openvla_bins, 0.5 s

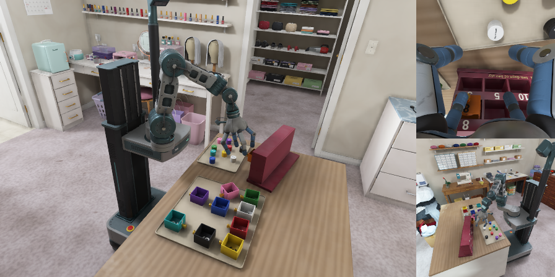R 154 45 1207, 23 92 32, 95 -28 12, 100, tips 0 -59 157, 60 0 157, 0 59 157, -59 0 157. Base. Camera 744, 5 -87 -50

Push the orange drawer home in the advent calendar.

146 139 123 128 128 125 158 128 128 128 128 128 128 128 128 128 128 128 128 128 128 128
